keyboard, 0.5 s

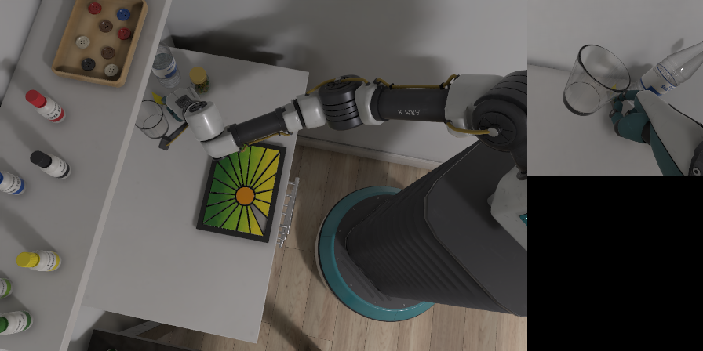R -226 1027 428, -6 100 7, -62 -9 78, 0, tips 32 78 95, 29 111 121, 5 40 64, -10 38 59, -22 38 55. Base. Camera 1038, -1 97 25, 100 1 0

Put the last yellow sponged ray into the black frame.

> d13 f1 s5
